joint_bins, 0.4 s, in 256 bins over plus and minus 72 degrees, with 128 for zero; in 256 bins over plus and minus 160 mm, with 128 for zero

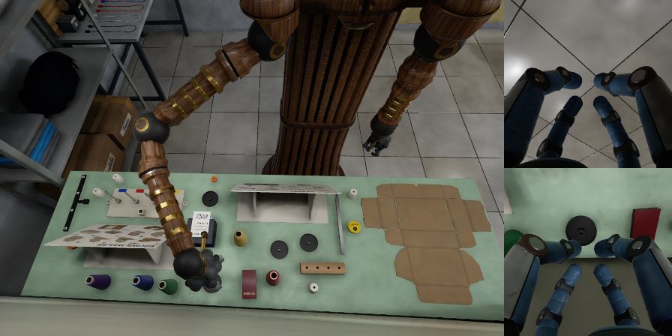R joints 62 73 -102 86 74 -78 -17, 690 -443 931, -1 0 -100, 70 71 0, 32, tips 0 -26 179, 25 0 178, 0 26 179, -26 0 179. L joints 91 -1 50 51 1 -50 -51, -178 441 426, 0 0 -100, 0 -100 0, 30, tips 0 24 178, 25 0 179, 0 -25 179, -25 0 179. Torso joints 474. Base. Camera 789 -226 1975, -46 -7 -89, -6 100 -5

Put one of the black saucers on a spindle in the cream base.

128 126 127 126 126 130 127 42 128 128 128 128 128 128 128 128 128 128 128 128 128 128 128 128 128 128 128 39 128 128 128 128 128 128 128 128 128 128 128 128 128 128 128 128
